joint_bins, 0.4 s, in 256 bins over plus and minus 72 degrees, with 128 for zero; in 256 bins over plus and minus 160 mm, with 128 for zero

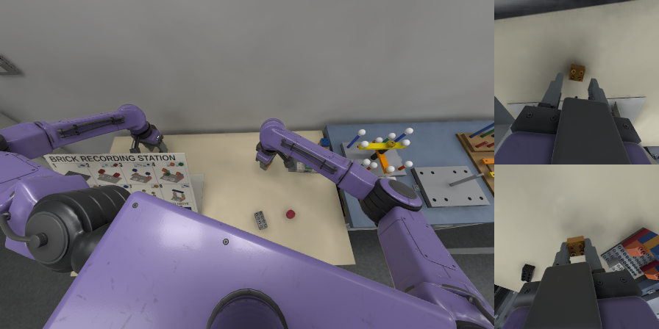R joints 59 5 94 77 -89 -101 30, 449 64 73, 1 0 -100, 96 -29 0, 30. L joints 119 92 26 99 -80 -66 33, 362 519 58, 0 0 -100, 10 -100 0, 50. Torso joints 823. Base. Head 20 64. Camera 108 21 758, 41 15 -90, 34 -94 0

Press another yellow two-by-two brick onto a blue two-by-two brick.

133 141 135 124 135 127 142 1 128 128 128 128 128 128 128 136 128 128 128 128 128 128
